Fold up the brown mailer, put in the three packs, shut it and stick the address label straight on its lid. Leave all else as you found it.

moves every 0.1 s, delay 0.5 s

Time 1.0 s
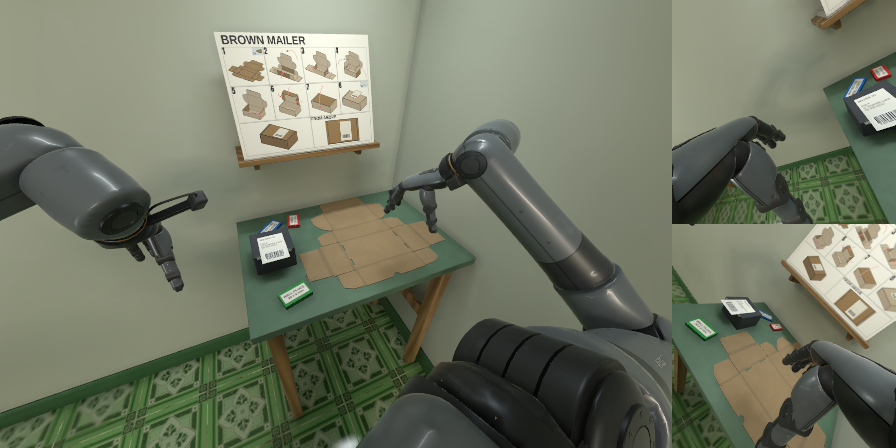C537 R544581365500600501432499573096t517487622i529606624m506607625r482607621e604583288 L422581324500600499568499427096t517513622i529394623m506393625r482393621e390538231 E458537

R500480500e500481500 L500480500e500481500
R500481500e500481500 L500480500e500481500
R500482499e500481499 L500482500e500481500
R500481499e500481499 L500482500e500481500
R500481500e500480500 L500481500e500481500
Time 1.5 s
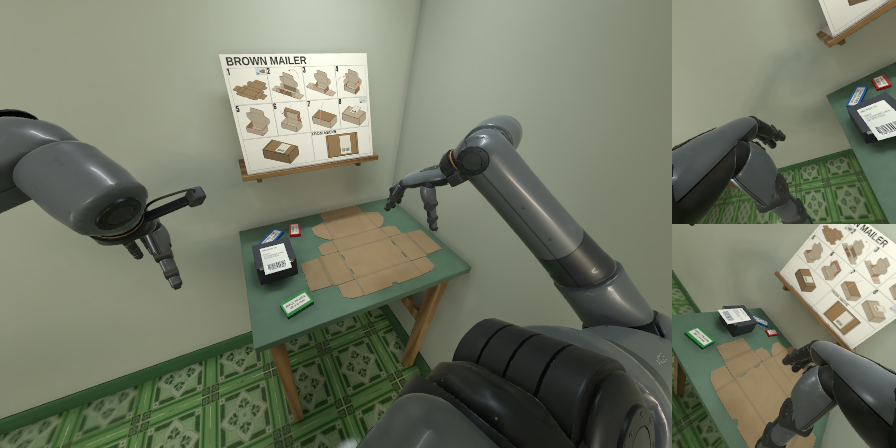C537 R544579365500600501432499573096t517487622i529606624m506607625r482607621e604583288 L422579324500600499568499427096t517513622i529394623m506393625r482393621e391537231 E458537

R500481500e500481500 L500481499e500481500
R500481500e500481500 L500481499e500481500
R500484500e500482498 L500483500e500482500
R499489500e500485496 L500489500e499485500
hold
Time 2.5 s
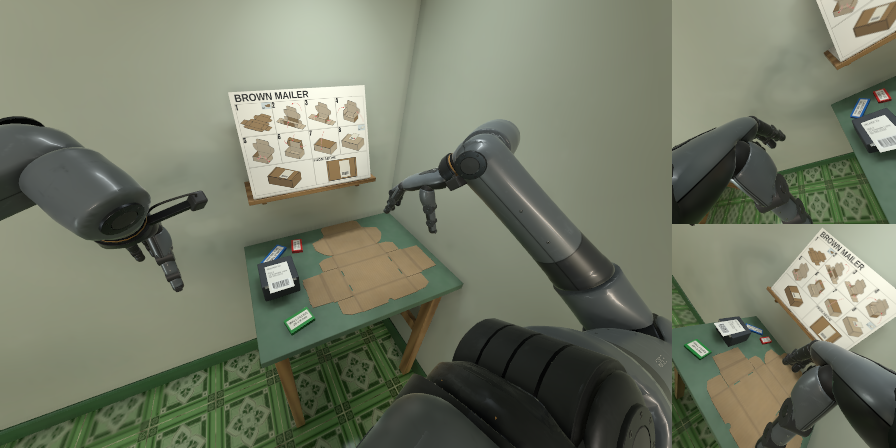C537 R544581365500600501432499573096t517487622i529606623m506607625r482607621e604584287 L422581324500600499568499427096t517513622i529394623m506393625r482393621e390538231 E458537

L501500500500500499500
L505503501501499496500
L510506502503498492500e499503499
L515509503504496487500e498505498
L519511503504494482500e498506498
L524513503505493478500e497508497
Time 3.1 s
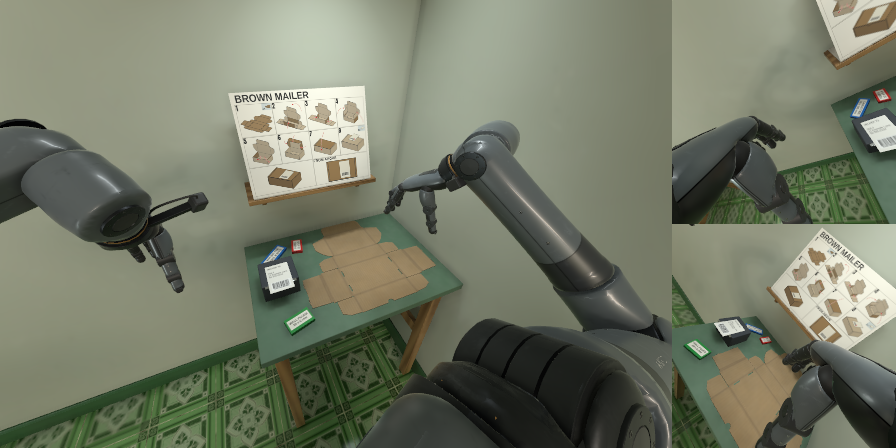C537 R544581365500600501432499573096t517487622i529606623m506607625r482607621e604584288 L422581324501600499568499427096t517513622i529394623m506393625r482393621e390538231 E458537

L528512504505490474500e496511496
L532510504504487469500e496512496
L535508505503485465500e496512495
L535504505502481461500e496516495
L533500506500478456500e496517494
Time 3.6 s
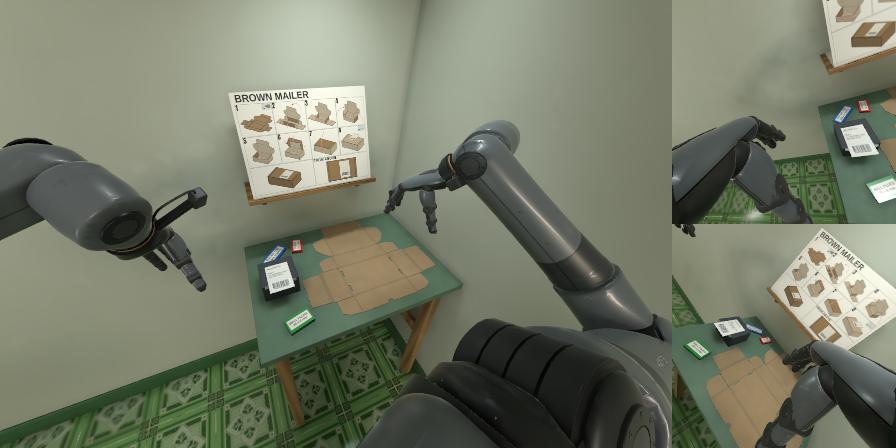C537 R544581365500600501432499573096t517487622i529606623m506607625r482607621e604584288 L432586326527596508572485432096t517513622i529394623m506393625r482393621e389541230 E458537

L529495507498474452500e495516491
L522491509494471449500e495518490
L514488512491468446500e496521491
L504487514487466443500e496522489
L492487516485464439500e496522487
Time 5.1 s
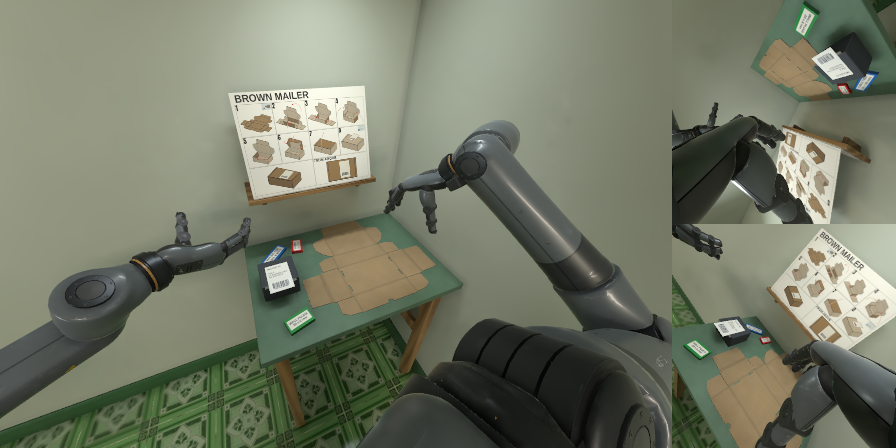C537 R544581365500600501432499573096t517487622i529606623m506607625r482607621e604584288 L425577349468495595408477468096t517513622i529394623m506393625r482393621e385570216 E458537

L459555463491458452500e504516487
L470549462491460459500e504513490
L479540462491463466500e503510492
L487531465491468472500e503507494
L493525468491472477500e502505496
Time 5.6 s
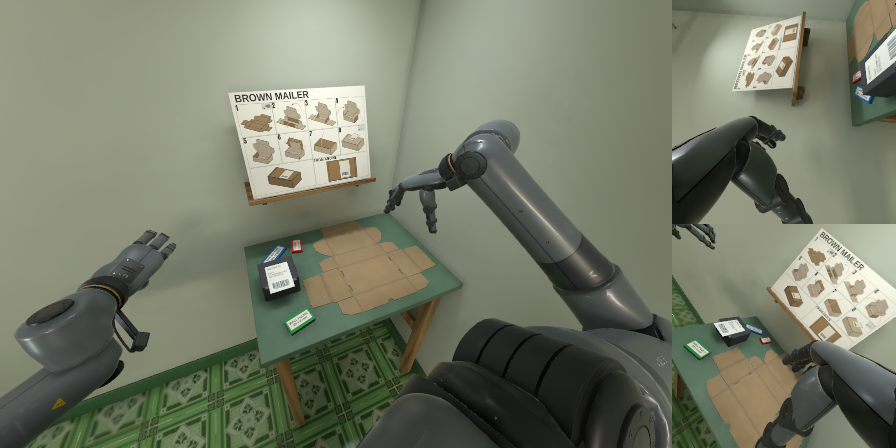C537 R544581365500600501432499573096t517487622i529606623m506607625r482607621e604584288 L387609334451577540493542410096t517513622i529394623m506393625r482393621e386581206 E458537

L497519471491476481500
L500514474492480485500
L502511479493483488500
L503508483493487490500
L502505487495491493500
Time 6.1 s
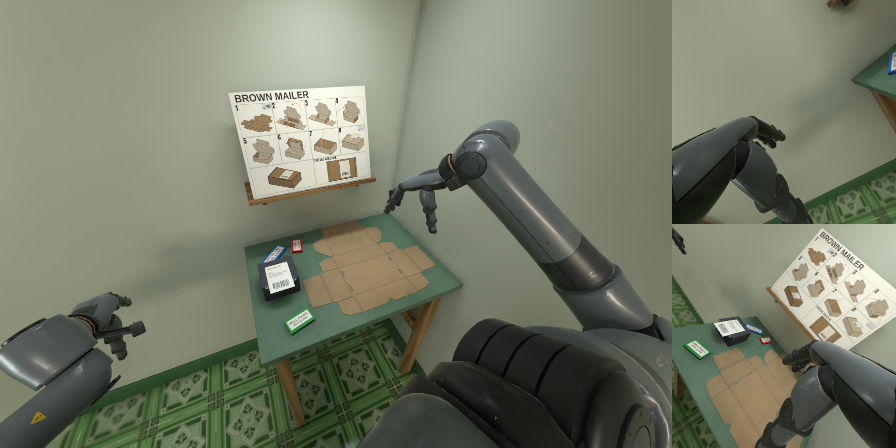C537 R544581365500600501432499573096t517487622i529606623m506607625r482607621e604584288 L380629314489599506564512424096t517513622i529394623m506393625r482393621e388586202 E458537

L501503492497495496500
L501501496498497498500
L500500499
hold
hold
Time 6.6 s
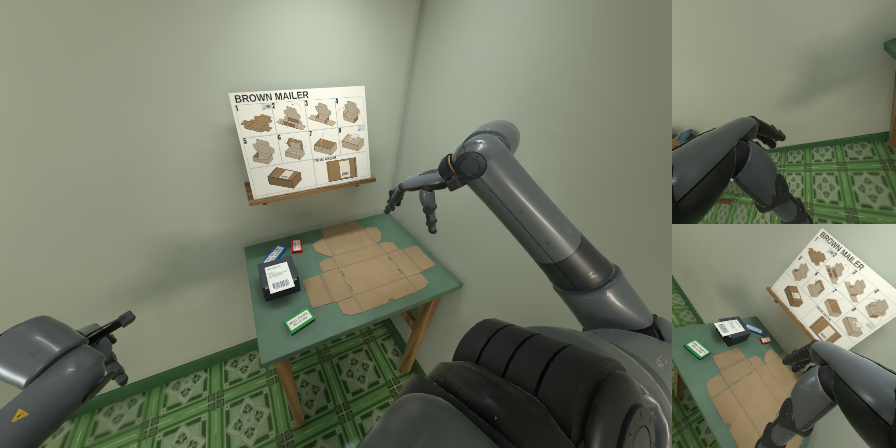C537 R544581365500600501432499573096t517487622i529606623m506607625r482607621e604584287 L382634303508600495581491443096t517513622i529394623m506393625r482393621e389588201 E458537

hold
R500501500
R500504501
R500511502499502500500e497507500
R499519503497503499500e494513501
R496526504496503499500e491517502
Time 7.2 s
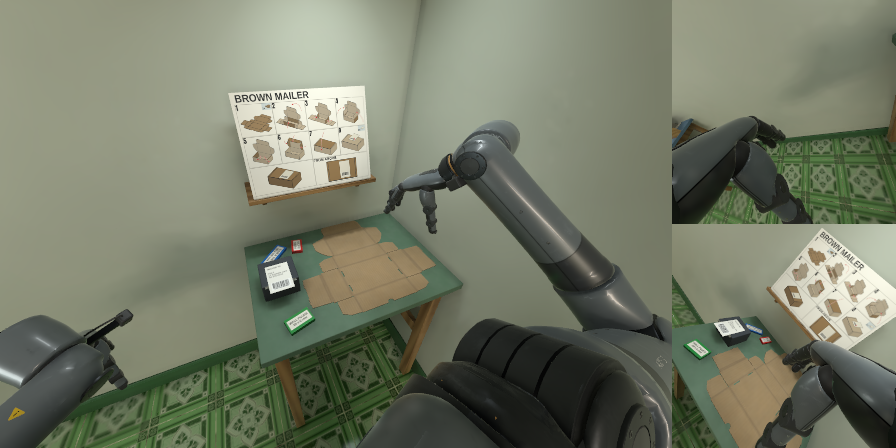C537 R544581365500600501432499573096t517487622i529606623m506607625r482607621e604584288 L382634303509599494582489444096t517513622i529394623m506393625r482393621e389588201 E458537

R493533505496503498500e488520502
R489539504496503498500e485524502
R483543502495503497500e482527502
R475546499495502497500e477530503
R467547496495500497500e473531504
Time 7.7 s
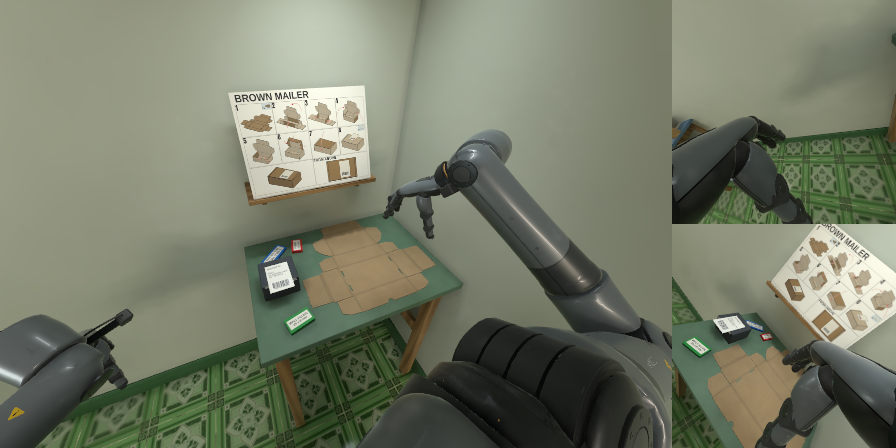C537 R543589367501600497435503576096t517487622i529606623m506607625r482607621e601589288 L382634303509599494582489444096t517513622i529394623m506393625r482393621e389588201 E458537

R459545492496498496500e470531504
R451541488498497496500e466530504
R444535484499496496500e463528504
R439528480500494497500e461526504
R437521477501493497500e461522504
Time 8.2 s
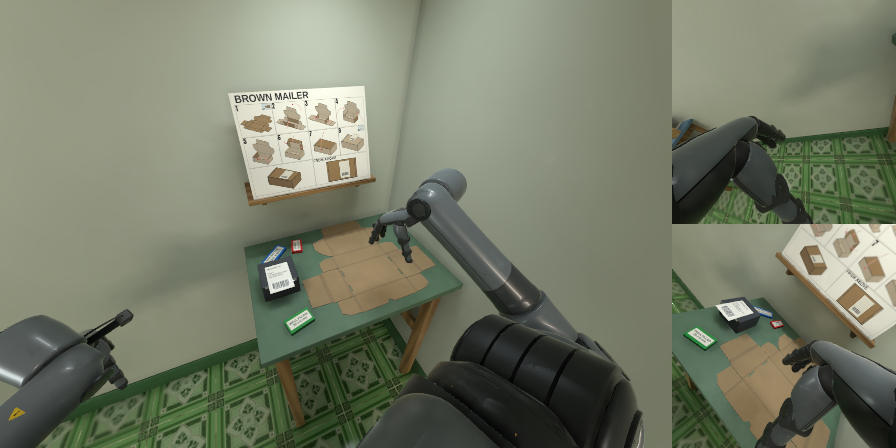C537 R532612367505599487438513577096t517487622i529606623m506607625r482607621e590604289 L382634303509599494582489444096t517513622i529394623m506393625r482393621e389588201 E458537

R437514474503492498500e461519503
R439506473505492499500e462516502
R443500472505492499500e464513501
R449496472506492500500e467509501
R456493474506493501500e473507500
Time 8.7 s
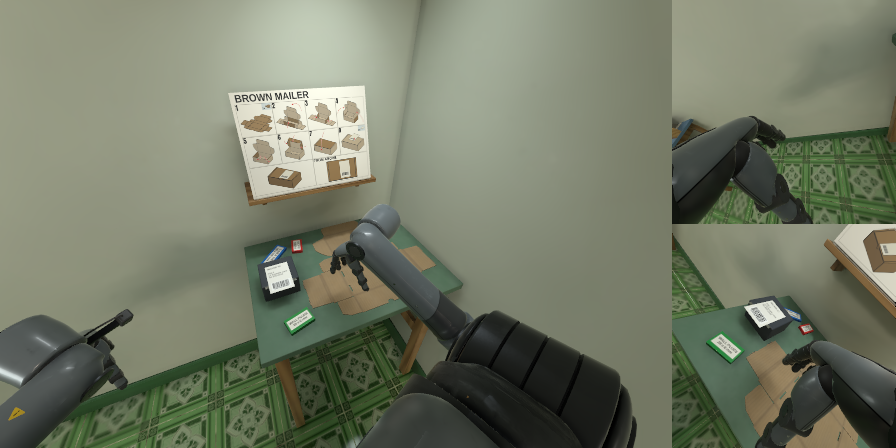C537 R499631356514598487432519571096t517487622i529606623m506607625r482607621e570618292 L382634303509599494582489444096t517513622i529394623m506393625r482393621e389588201 E458537

R465492477505494501500e477505500
R474493482504496501500e482503499
R483495487502497501500e488502499
R491497493501498501500e494500500
R497499498e498500500
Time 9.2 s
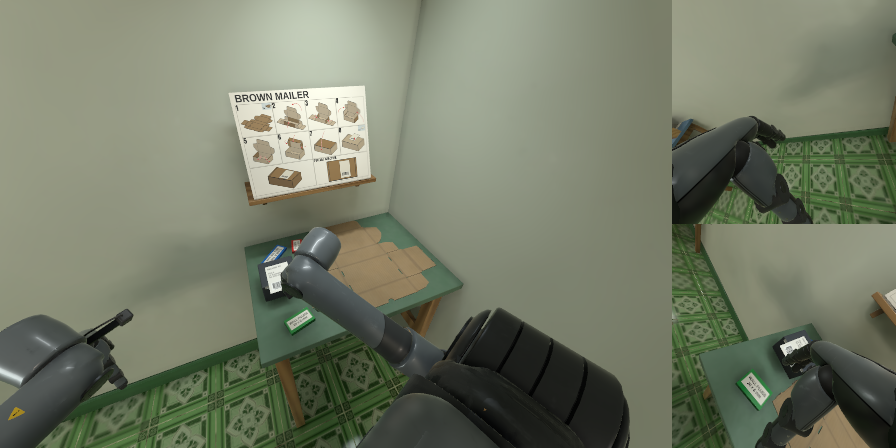C537 R473630344517599499424514563096t517487622i529606623m506607625r482607621e552624293 L382634303509599494582489444096t517513622i529394623m506393625r482393621e389588201 E458537

R500500500500500500500e499500500
hold
hold
B500500499
B500500495
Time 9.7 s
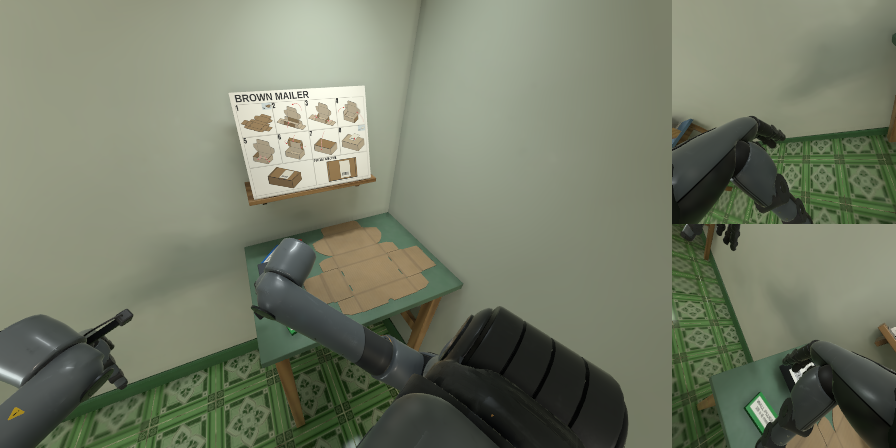C537 R465628338515599504421510560096t517487622i529606623m506607625r482607621e546625293 L382634303509599494582489444096t517513622i529394623m506393625r482393621e389588201 E458537

B500500487
B500500477
L501500501 B500500468
B500500461
L501499501 B500500454
R501499500 L501499501 B500500448
B500500442
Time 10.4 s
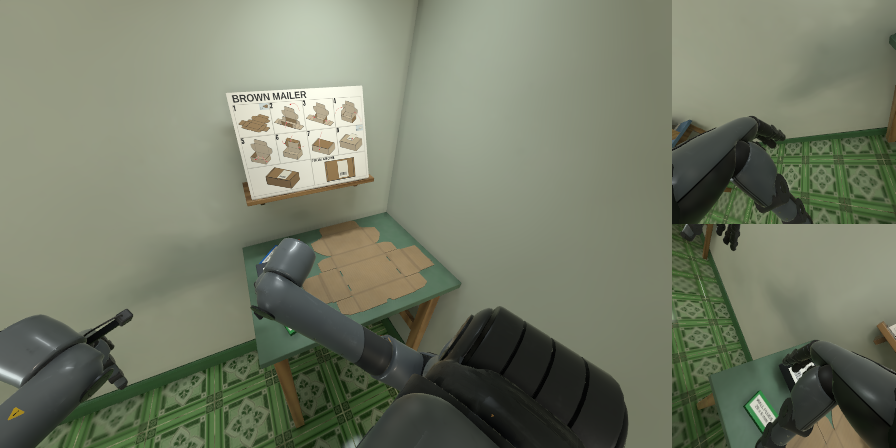C537 R465628338516599504421510560096t517487622i529606623m506607625r482607621e547625292 L382634303509599494582489444096t517513622i529394623m506393625r482393621e389588202 E458537

R501500501 B500500436
L501500500 B500500431
R501500500 L501500500500501500500 B500500426
L501500500 B500500422
B500500419
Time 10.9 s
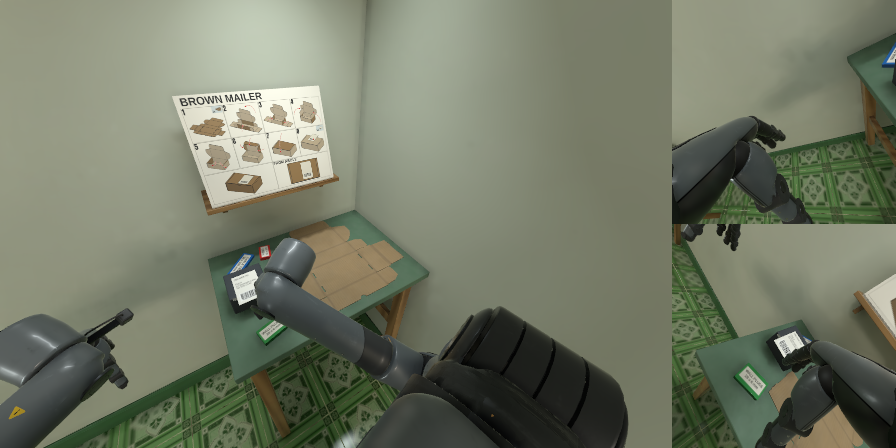C537 R465628338516599504421510560096t517487622i529606623m506607625r482607621e546625293 L382634303509599494582489444096t517513622i529394623m506393625r482393621e389588201 E458537

B500500418
R501500500 B500500417
B500500417
B500500417
B500500419
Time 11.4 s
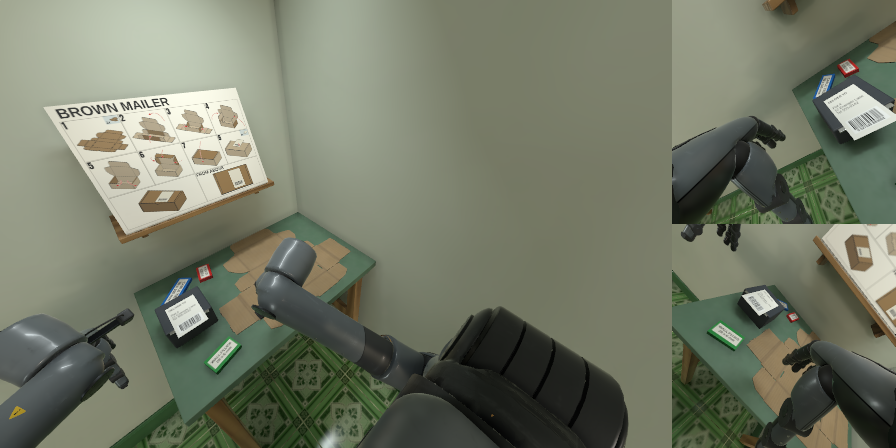C537 R465628338516599503421511560096t517487622i529606623m506607625r482607621e546625293 L382634303509599494582489443096t517513622i529394623m506393625r482393621e389588201 E458537

B500500421
B500500424
B500500428
B500500434
B500500440
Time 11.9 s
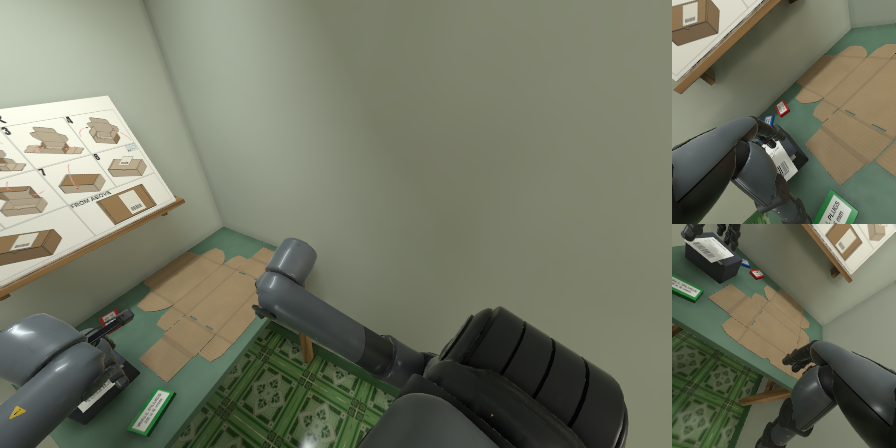C537 R465628338516599503421510560096t517487622i529606623m506607625r482607621e548625291 L382634303509599494582489443096t517513622i529394623m506393625r482393621e388588205 E458537

R499500499 B500500445
B500500452
B500500459
B500500468
L499500499 B500500475
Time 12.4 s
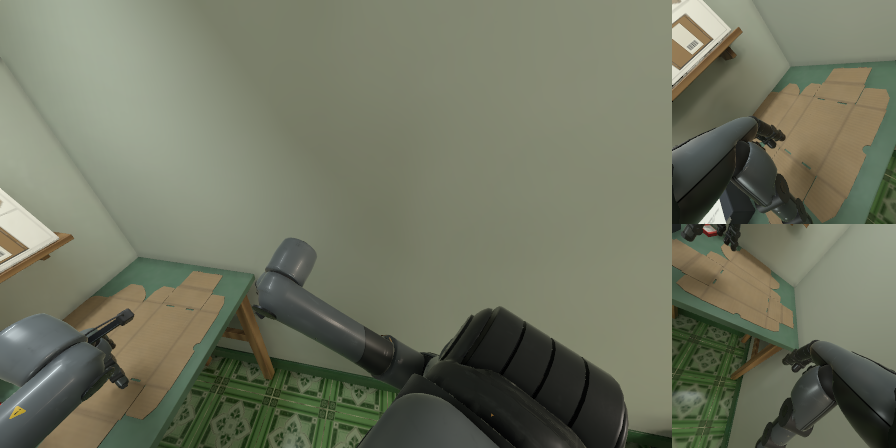C537 R465628338516599503421510560096t517487622i529606623m506607625r482607621e548625291 L382634303509599494582489443096t517513622i529394623m506393625r482393621e388588204 E458537

R499499499 B500500484
R498499499 L499500498500499500500 B500500492
B505500498
B518500500
B533500501
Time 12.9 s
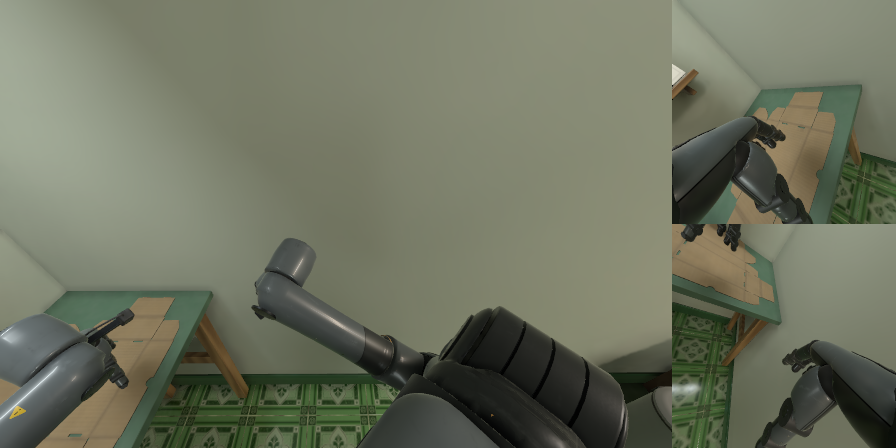C537 R465628338516599503421510560096t517487622i529606623m506607625r482607621e546625292 L382634303509599494582489443096t517513622i529394623m506393625r482393621e389588201 E458537

B543500501
B544500500
B536500500
B520500500
B506500504
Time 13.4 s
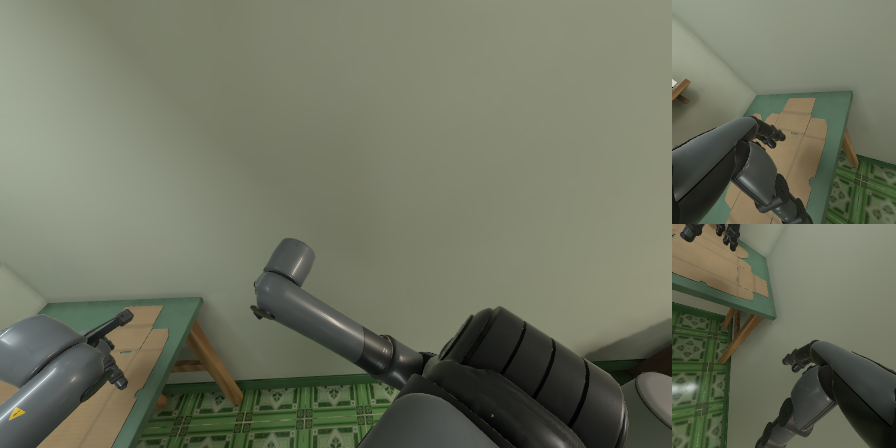C536 R464627339515599504421510560096t517487622i529606623m506607625r482607621e543626296 L382633303508599495582490444096t517513622i529394623m506393625r482393621e386588204 E458537

B499500515
B498500531
L498500499 B499500547
R495502502 L495503501 B500500558
L497502500 B501500566
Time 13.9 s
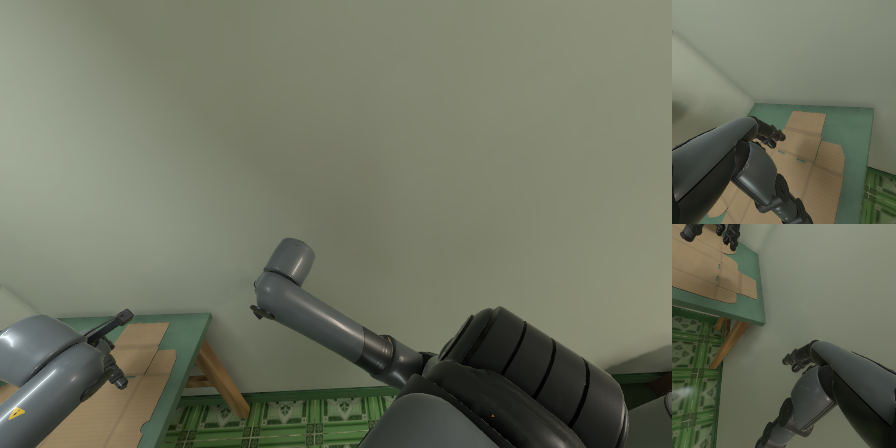C537 R465628337516599503421511560096t517487622i529606623m506607625r482607621e547625291 L383635302510599493582488444096t517513622i529394623m506393625r482393621e391588199 E458537

R500499498 L500499498 B501500571
B500500572
B499500570
B500500564
B500500556
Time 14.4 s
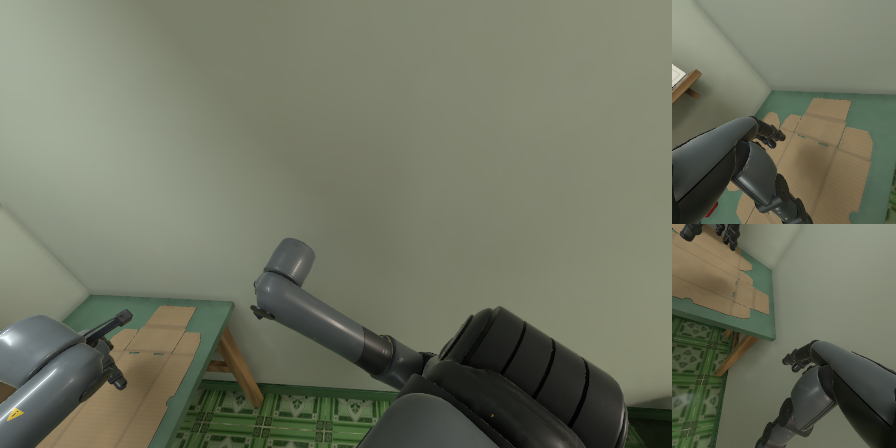C537 R465628338516599503421511560096t517487622i529606623m506607625r482607621e546625292 L382634302509599494582489444096t517513622i529394623m506393625r482393621e389588200 E458537

B500500543
B500500529
R502500500 L502499501 B500500514
R502500501 L502500502
hold
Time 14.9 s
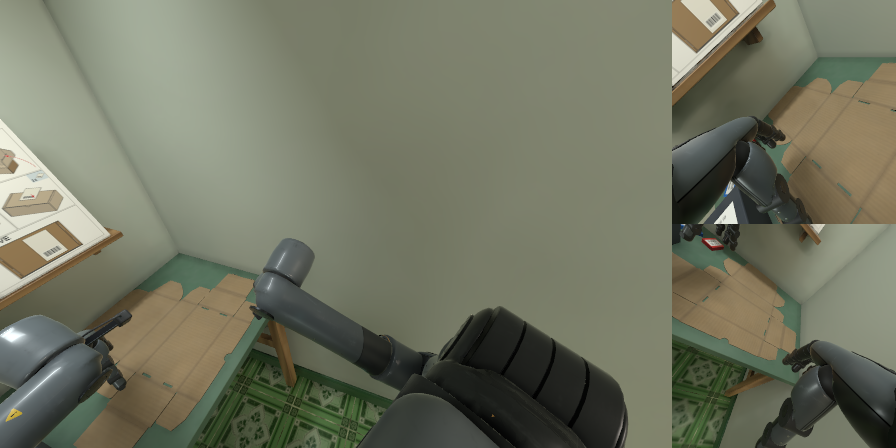C537 R464628338516599504421510560096t517487622i529606623m506607625r482607621e544625294 L382634302509599494582489444096t517513622i529394623m506393625r482393621e389588198 E458537

R501500501
hold
hold
hold
E512506
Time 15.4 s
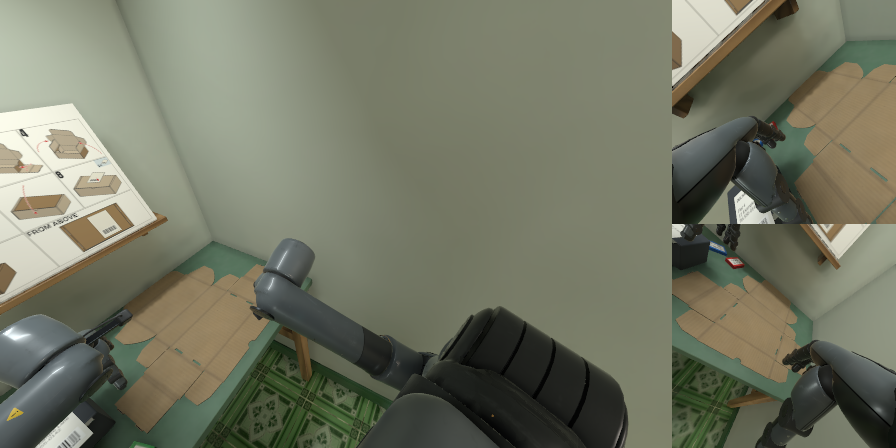C537 R464628338516599504421510560096t517487622i529606623m506607625r482607621e546625293 L382634303509599494582489444096t517513622i529394623m506393625r482393621e389588201 E458537

E538518
E572535
E602550
E620559
E621559
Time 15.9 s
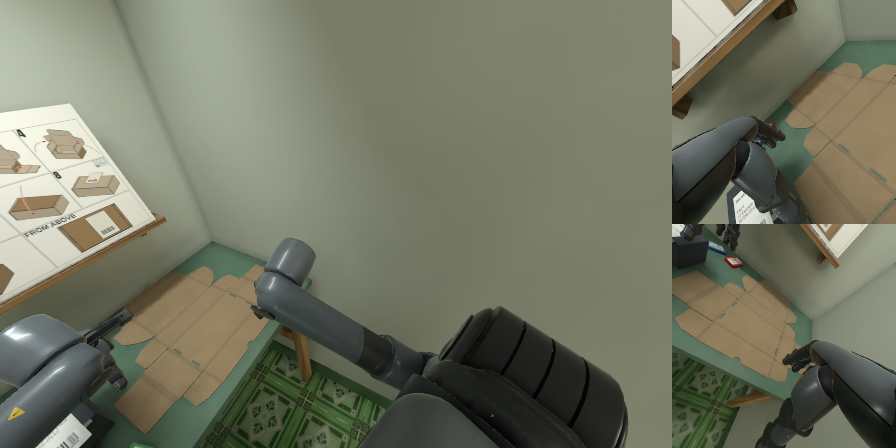C537 R465628338516599504421510560096t517487622i529606623m506607625r482607621e546625293 L382634303509599494582489444096t517513622i529394623m506393625r482393621e389588201 E458537

E604550
E572535
hold
hold
hold
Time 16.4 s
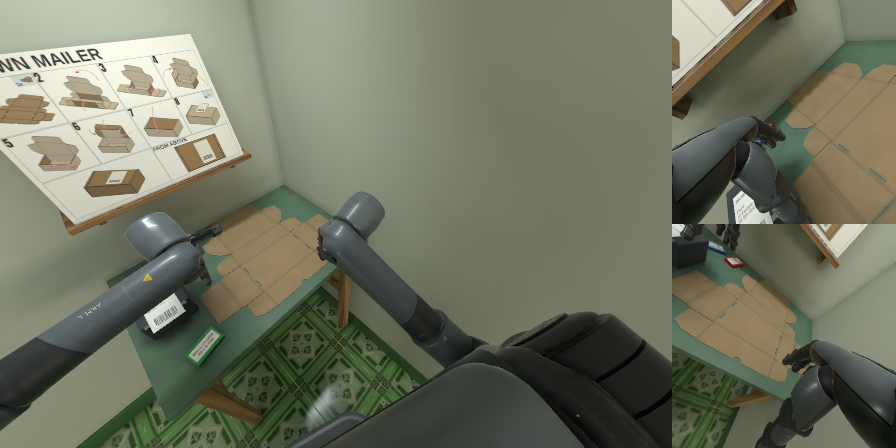C549 R516623345516599496455510589096t517487622i529606623m506607625r482607621e570621269 L427629349505599491550489414096t517513622i529394623m506393625r482393621e388584254 E484549

hold
hold
hold
hold
Lm500502500
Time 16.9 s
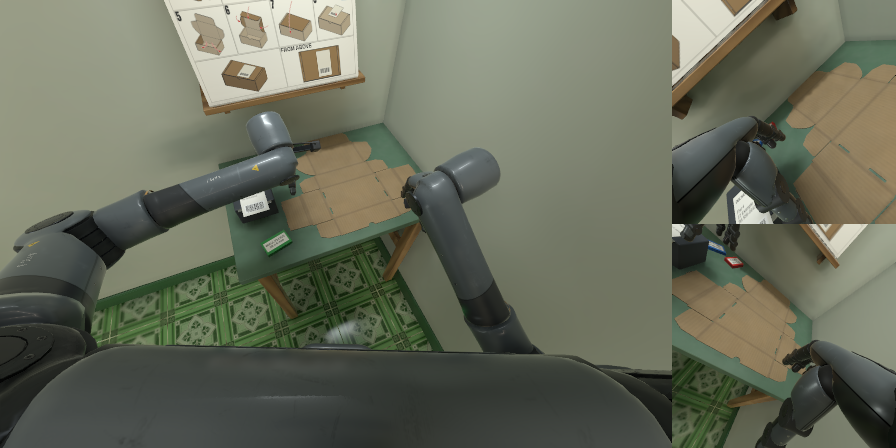C558 R551620336514599492484510598096t517487622i529606623m506607625r482607621e578618247 L467626368502599489521489403096t517513622i529394623m506393625r482393621e402581290 E502558

Lm500519499r501511501
Lm500544486r504542495
Li500501500m500554464r505562468
Lm500540458r503549449
Lm500517471r501521455
Lm500504488
Lm500501494r500500493
Lm500500495
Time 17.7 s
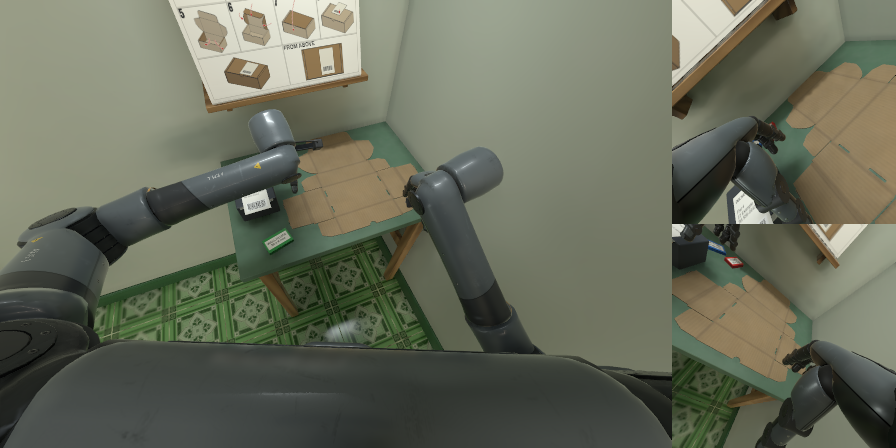C558 R552620336514599492485510598096t517487622i529606623m506607625r482607621e578618247 L468626368502599489520489403079t517513622i529395624m506439608r486439612e402581290 E502558

R501502514 L500505489
R503505536 L500512472
R504506550 L501518461
R504506553 L501519459
R504506553 L500519458
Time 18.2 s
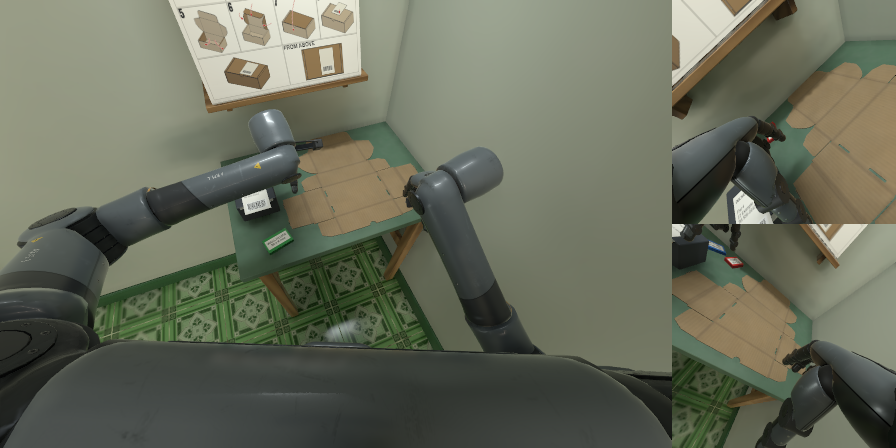C558 R552620336514599492485510598096t517487622i529606623m506607625r482607621e578618247 L468626368502599489520489403071t517513622i529395623m506456577r487460567e402581290 E502558

R505506553 L500518458500501500500e487505479
R505507552 L501519459e489504480
R504507551 L501520461e491506480
R504507547 L500522467e494507481
R504508541 L500525475e497508484
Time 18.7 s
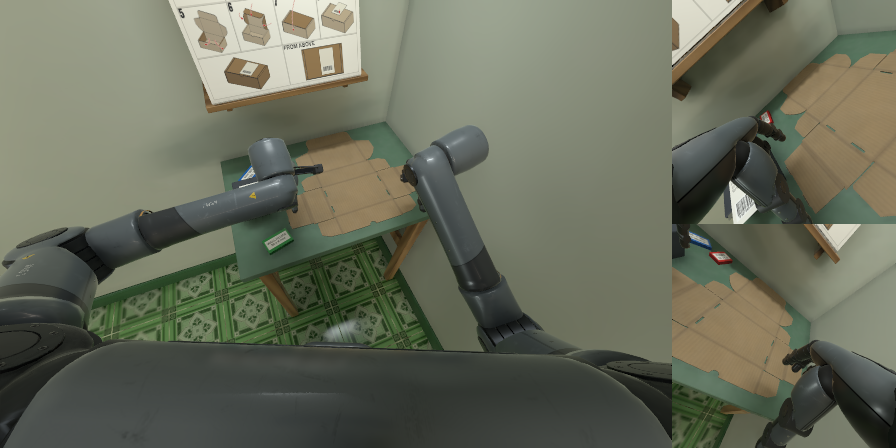C558 R553623361514599491485511598096t517487622i529606623m506607625r482607621e577613266 L468635349502599490520490403071t517513622i529395623m506456575r487460567e396585279 E502558

R504509534 L499528483e499508488
R503510529 L498531490e501508490
R502507520 L498523495
R501503508 L499511497
L500502499
